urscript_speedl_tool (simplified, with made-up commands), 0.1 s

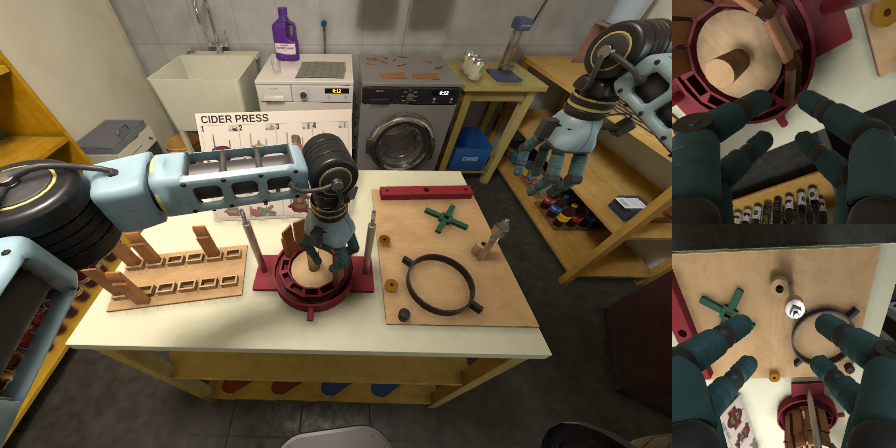R 396 323 412, -1 100 -1, -5 -1 -100, 45, tips 19 -30 131, 19 30 131, -19 30 131, -19 -30 131. L -13 429 302, -1 100 3, 87 2 -50, 18, tips 19 17 131, 19 -17 131, -19 -17 131, -19 17 131. Base. Head -6 48. Camera 1426, 0 74 67, 100 0 0

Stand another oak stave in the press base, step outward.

right: speedl(in_tool([0.000, 0.000, 0.000, 0.00, 0.00, 0.00]), a=5)
right: rq_move(153)
right: set_thumb([0.000, 0.000, 0.000])
right: set_index([0.000, 0.000, 0.000])
right: set_middle([0.000, 0.000, 0.000])
right: set_ring([0.000, 0.000, 0.000])
left: speedl(in_tool([-0.159, -0.198, -0.021, 0.19, -0.10, -1.11]), a=5)
left: rq_move(213)
left: set_thumb([0.000, 0.000, 0.000])
left: set_index([0.000, 0.000, 0.000])
left: set_middle([0.000, -0.011, -0.001])
left: set_ring([0.000, 0.000, 0.000])
set_base([0.000, 0.000, 0.00])
set_head([0.00, 0.00])
